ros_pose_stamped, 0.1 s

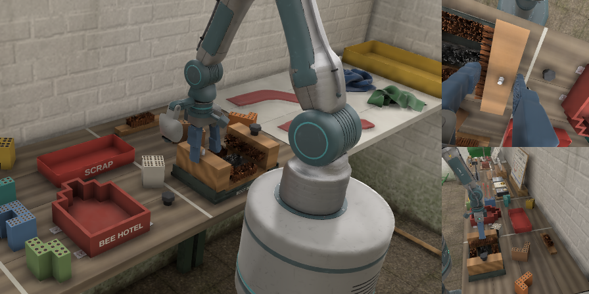R 388 55 108, -1 0 -100, -5 100 0, 63. Base. Camera -560 900 843, 62 -62 -48, -66 -75 11
pose: {position: {x: 0.3879, y: 0.0552, z: 0.1082}, orientation: {x: 0.027, y: -1.000, z: -0.001, w: 0.004}}
gripper: {position: 0.0626}
base: {forward: 0.0000, left: 0.0000, turn_left: 0.000}

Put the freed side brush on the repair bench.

pose: {position: {x: 0.3871, y: 0.0511, z: 0.1038}, orientation: {x: 0.027, y: -1.000, z: -0.001, w: 0.002}}
